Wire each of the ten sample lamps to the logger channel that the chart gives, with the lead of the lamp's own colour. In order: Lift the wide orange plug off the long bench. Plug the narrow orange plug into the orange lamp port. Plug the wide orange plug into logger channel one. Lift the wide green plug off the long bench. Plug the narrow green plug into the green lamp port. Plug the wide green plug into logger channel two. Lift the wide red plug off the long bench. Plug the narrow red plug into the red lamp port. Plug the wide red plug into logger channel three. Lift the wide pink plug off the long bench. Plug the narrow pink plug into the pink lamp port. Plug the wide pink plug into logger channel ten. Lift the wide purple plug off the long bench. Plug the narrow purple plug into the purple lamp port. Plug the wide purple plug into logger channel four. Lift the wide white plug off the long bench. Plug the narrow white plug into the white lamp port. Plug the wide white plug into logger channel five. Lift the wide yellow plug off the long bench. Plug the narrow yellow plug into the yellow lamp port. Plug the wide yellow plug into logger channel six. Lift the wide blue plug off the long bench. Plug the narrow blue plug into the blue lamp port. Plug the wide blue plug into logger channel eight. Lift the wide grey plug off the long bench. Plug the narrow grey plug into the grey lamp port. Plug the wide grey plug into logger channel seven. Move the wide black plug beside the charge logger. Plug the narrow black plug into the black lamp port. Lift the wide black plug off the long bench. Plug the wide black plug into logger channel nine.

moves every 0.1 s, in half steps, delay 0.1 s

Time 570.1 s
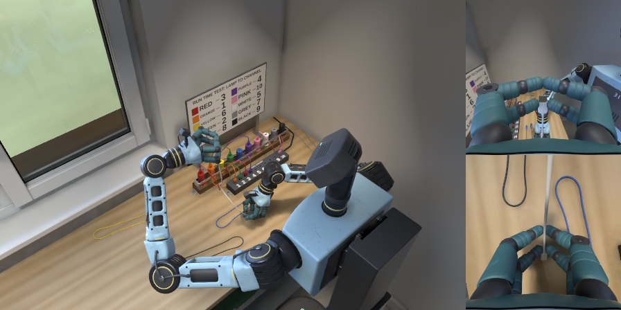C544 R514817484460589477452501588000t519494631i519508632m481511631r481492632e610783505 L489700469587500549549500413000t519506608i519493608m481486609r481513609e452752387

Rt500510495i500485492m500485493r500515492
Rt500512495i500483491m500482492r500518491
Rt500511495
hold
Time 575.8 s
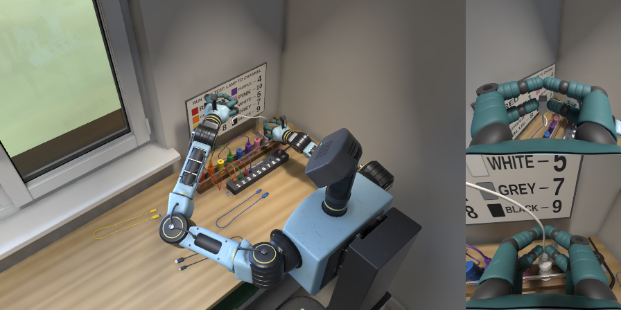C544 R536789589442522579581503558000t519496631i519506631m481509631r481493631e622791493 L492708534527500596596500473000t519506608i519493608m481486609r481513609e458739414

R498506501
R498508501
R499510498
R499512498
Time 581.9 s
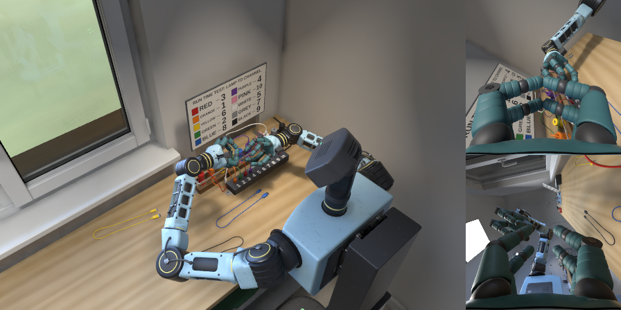C544 R513764514420497440507599485030t519477631i519523631m481524631r481477631e625776509 L501745503574522564526577443000t519506610i519493610m481493610r481507610e455757397

R435496471 L511582426582552514500t500497498r500498498
R449496477 L508568441570540507500
R464496484 L506550457555528503500t500498498
R481498492 L506528475534516502500i500503497
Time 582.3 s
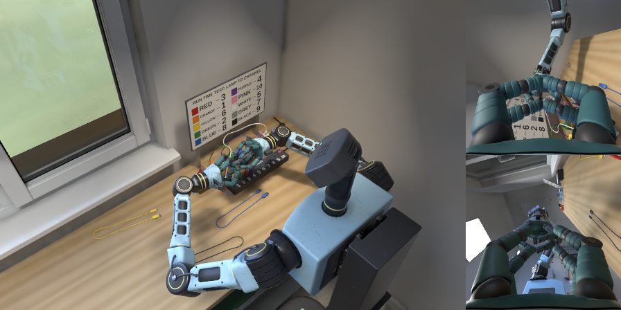C544 R503763509422496438507598484030t519477631i519523631m481524631r481477631e614777509 L503757492588506548508596474000t519505610i519494610m481493608r481506608e461772392

hold
R499498498
Lt500499498i500502498
hold
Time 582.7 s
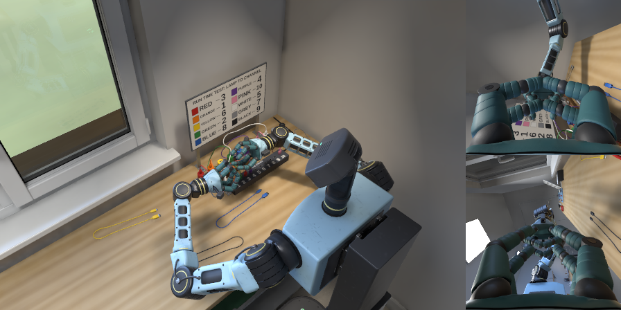C544 R501763509422496438507599484030t519477631i519523631m481524631r481477631e612777509 L503759490590501544507598484000t519506609i519493609m481493608r481506608e464776392

hold
R509500505t500505500i500495500m500495500r500504500 L489500492t500501499i500500498m500500499r500500499
R519500513 L473500484t500507500i500494499m500495500r500505500
R535502528504502498500r500504500 L444498471t500513501i500487501m500490501r500511501
R548504537512504497500t500504499i500494498m500495499r500505499 L421498455500502500500t500514501i500486501m500488501r500513501
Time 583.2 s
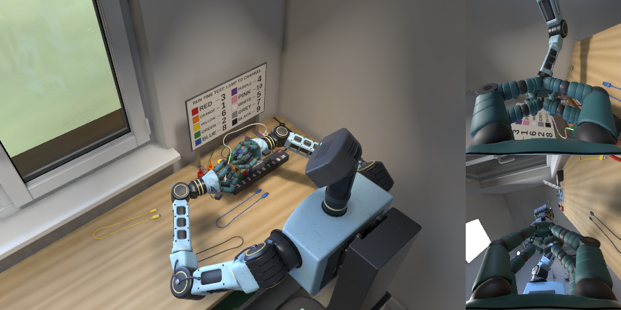C544 R503763510421496438507599484023t519481631i519520631m481520631r481480631e613777509 L501760489590501544507598484002t519509608i519491608m481491608r481508608e464776391

R554506543529510491500t500501500i500499500m500499500r500501500 L407498438i500490501r500510501e482480462
R551510542549516486500 L402500418t500504500m500495500e481476447
R545512539566524480500t500499500 L407502392e482476424
R540514532577528475500t500499500i500501500 L414502366502504499500t500499500e489474406
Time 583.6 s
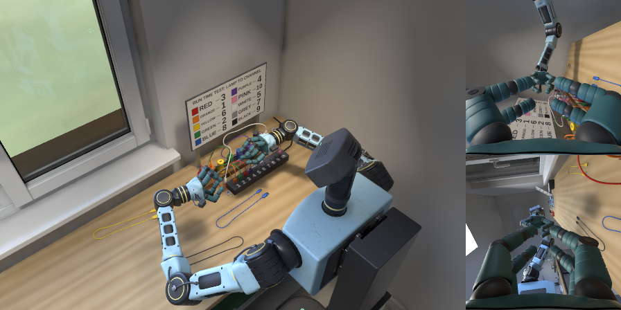C544 R510765517418510444512599500019t519482631i519517631m481518631r481482631e620774511 L486760480590501544507598484026t519521609i519479609m481481609r481519609e462773385

R536516529583530474500i500501500 L421504347i500501500
R535516528585530473500 L425504341501506497500e506478400
R533518527586530472500 L427506340501506497500t500499500e511476406
R532518525586530472500 L432506346501508497500e510472418
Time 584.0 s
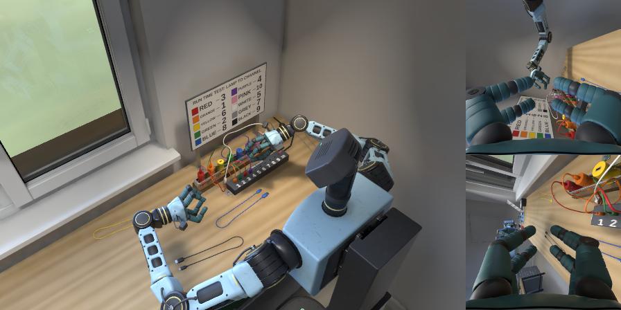C544 R516769522415542469529587539021t519481631i519518631m481518631r481481631e632763514 L473761457590500543507598484024t519520609i519480609m481481609r481520609e460769369

R531518523586530472500 L445506374
R530520521587532474500 L459504404
R530522521587532474500 L477502442
R528524522586532475500
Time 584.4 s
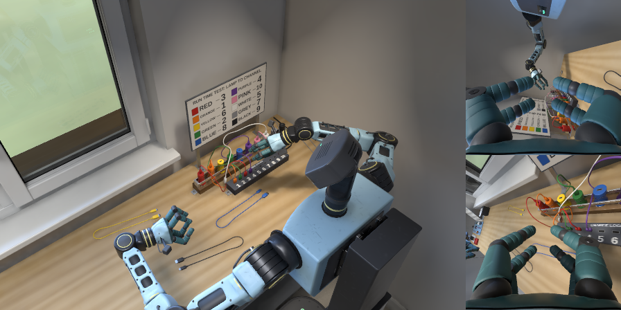C544 R520773526421561508550556566021t519481631i519519631m481518631r481481631e638755515 L464762438591499541508598484023t519519609i519480609m481481609r481520609e462764356

R525524521584532476500
R522524518580530478500
R519518513567526482500
R515514508549520486500
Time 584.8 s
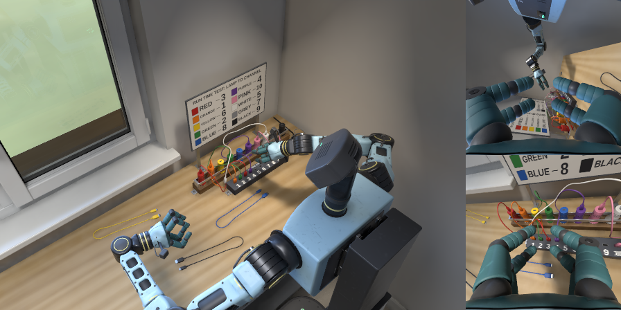C544 R524777531434559547566516573021t519481631i519519631m481518631r481481631e636757515 L463762436592499540508598484023t519519609i519480609m481481609r481520609e462763355

R511508504529512491500 L504498498
hold
hold
hold
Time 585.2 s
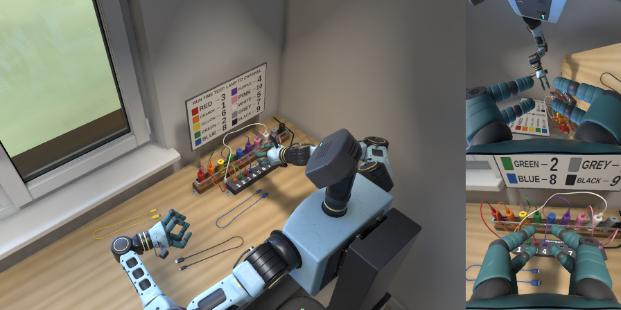C544 R526778532440553560571501570021t519481631i519519631m481518631r481481631e633760515 L463762436592499540508598484023t519519609i519480609m481481609r481520609e462763355

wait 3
R503500501
L504500500
hold
R503500501
hold
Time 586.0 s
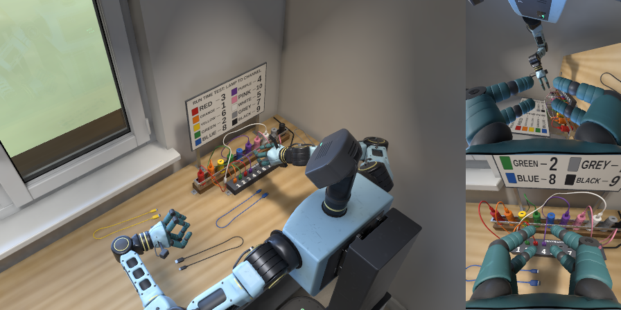C544 R526778532441553560571500570021t519481631i519519631m481518631r481481631e633761515 L463762436592499540508598484023t519519609i519480609m481481609r481520609e462763355

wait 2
R494500501500504500500t500502499i500497499m500497499r500502499
R484502503500510500500t500506498i500490497m500491497r500508498
R467504509500518500500t500502499i500496499m500497499r500503499 L502498499
R451504512503526501500t500505499i500491497m500491497r500509498
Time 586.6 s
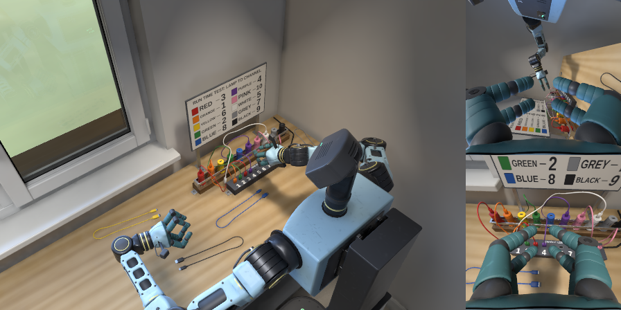C544 R525779533442553562573500568013t519485630i519514630m481514630r481484630e631762516 L463762436592499540508598484023t519519609i519480609m481481609r481520609e462764355

R438506514500532500500t500497501i500503501m500503501r500497501e386552492
R430506515500536500500t500502500i500496499m500496499r500504499e371558479
R428506516500538500500t500497501i500506502m500505502r500496502e367558468
R428506516501538502500t500499501m500504502e367550457
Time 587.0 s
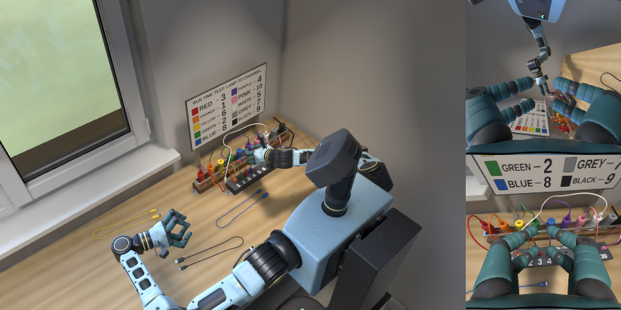C544 R515780536454553571584500555010t519485630i519512629m481512629r481487629e615769515 L463762436592499540508598484023t519519609i519480609m481481609r481520609e462763355

R427508515501538502500e370540451
R427506515503540501500e372528445
R430506515502538499500e377516441
R433506514502536499500e385506439
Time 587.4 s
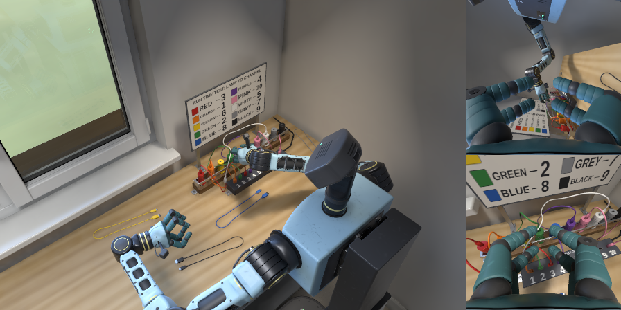C544 R504781539469553579593500536016t519484631i519516631m481516631r481484631e595776509 L463762436592499540508598484023t519519609i519480609m481481609r481520609e462763355

R446506512500528500500e408500446
R461504507501522502500e433498457
R479502503
hold
